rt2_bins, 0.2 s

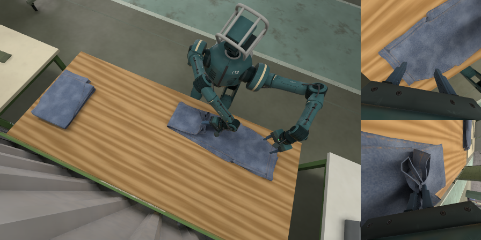R 425 12 61, 0 -74 -67, 0 -67 74, 8. L 450 397 181, 9 -11 -99, -77 -64 0, 70. Base. Camera 909 -45 1112, -38 -8 -92, -39 92 8

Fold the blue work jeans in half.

0 127 132 126 135 127 128 242 128 128 128 128 128 128 92 128 128 128
